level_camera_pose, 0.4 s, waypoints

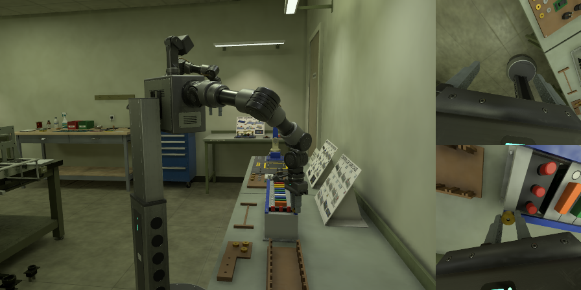R 310 469 1324, 1 100 0, -29 0 96, 25. L -20 127 2283, 0 100 0, 54 0 -84, 110. Base. Camera 605, 0 15 99, 100 2 0
R578617581501600500471500596025 L495532821500600500554500416110 B500500500

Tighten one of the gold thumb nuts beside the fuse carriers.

R578617581501600500487500599000
